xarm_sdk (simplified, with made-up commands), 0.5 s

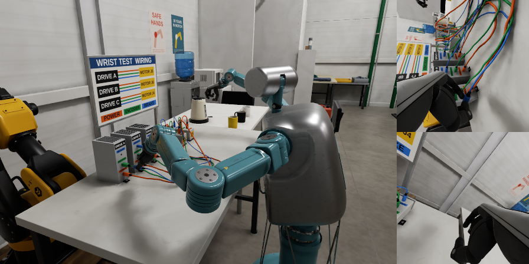R 632 -527 226, 20 2 -98, 92 -36 18, 16, tips 17 25 107, 17 68 108, 6 43 74. L 617 319 109, 58 32 -75, -47 88 2, 2, tips 18 -34 107, 19 -57 108, 7 -45 62. Base. Camera 29 1038 530, 39 -87 -30, -92 -40 -2
right.set_servo_cartesian([632.3, -526.8, 226.4, 169.7, -5.4, 69.5])
right.set_gripper_position(139)
right.move_thumb(17.0, 25.1, 106.5)
right.move_index(17.0, 68.3, 108.0)
right.move_middle(6.5, 43.3, 73.8)
left.set_servo_cartesian([616.6, 318.7, 108.9, 178.5, 41.6, -153.2])
left.set_gripper_position(19)
left.move_thumb(17.9, -34.0, 106.5)
left.move_index(18.5, -57.1, 108.3)
left.move_middle(6.6, -45.1, 62.5)
base.move(0.0, 0.0, 0.0)

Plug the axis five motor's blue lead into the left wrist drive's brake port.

right.set_servo_cartesian([632.5, -526.6, 226.2, 169.7, -5.5, 69.5])
right.move_thumb(16.9, 25.1, 106.6)
right.move_index(16.7, 68.8, 108.3)
right.move_middle(6.5, 43.9, 73.3)
left.set_servo_cartesian([666.9, 282.1, 123.2, 179.4, 40.5, -173.5])
left.set_gripper_position(0)
left.move_thumb(20.0, -52.5, 95.6)
left.move_index(22.4, -39.5, 96.2)
left.move_middle(6.6, -45.1, 61.7)
